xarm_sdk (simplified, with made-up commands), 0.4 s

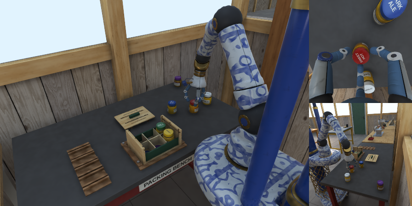R 482 -127 70, 0 16 -99, 83 -54 -9, 53, tips 0 -34 147, 30 18 147, -30 17 147. Base. Camera -235 567 660, 73 -45 -52, -54 -84 -5
arm.set_servo_cartesian([482.0, -127.1, 70.2, -175.0, -7.5, 56.3])
arm.set_gripper_position(320)
arm.move_thumb(0.0, -34.3, 146.8)
arm.move_index(30.3, 17.5, 146.6)
arm.move_middle(-30.2, 17.4, 146.6)
base.move(0.0, 0.0, 0.0)

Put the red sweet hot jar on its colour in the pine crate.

arm.set_servo_cartesian([482.5, -126.6, 68.8, -175.1, -7.5, 56.3])
arm.set_gripper_position(260)
arm.move_thumb(0.0, -28.3, 146.8)
arm.move_index(26.3, 14.5, 146.6)
arm.move_middle(-26.2, 15.4, 146.6)
base.move(-0.1, 0.2, 0.0)
